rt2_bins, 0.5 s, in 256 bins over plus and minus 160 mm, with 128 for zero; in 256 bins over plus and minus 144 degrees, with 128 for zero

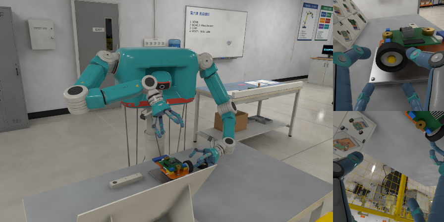R 429 -80 1117, 55 28 -79, -17 96 23, 96, tips 0 -55 123, 96 0 109, 0 55 123, -93 0 112. L 395 69 916, 21 -96 -18, -74 -28 62, 70, tips 0 42 123, 42 0 123, 0 -42 123, -42 0 123. Base. Camera 1304 -456 1498, -88 36 -30, 37 93 2

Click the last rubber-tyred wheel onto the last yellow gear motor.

0 128 128 128 128 128 128 60 128 128 128 128 128 128 128 128 128 128 128 128 140 149 138 149 112 124 113 128 128 128 128 128 128 128 128 128 128 128 128 128 128 128
